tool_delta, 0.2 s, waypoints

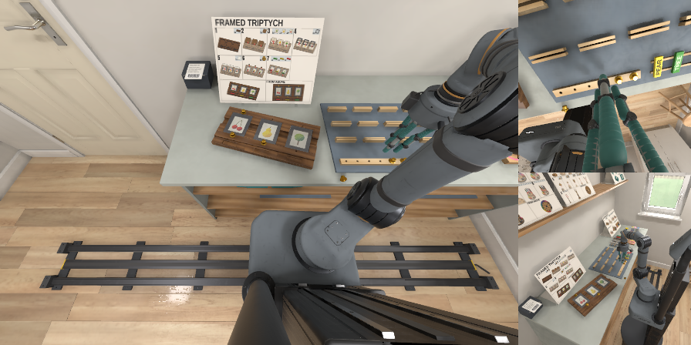R 453 482 354, -1 100 1, 87 1 50, 26. Base. Camera 564, 0 89 47, 100 0 0

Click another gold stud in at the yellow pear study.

R474516507499499500500 B500500500
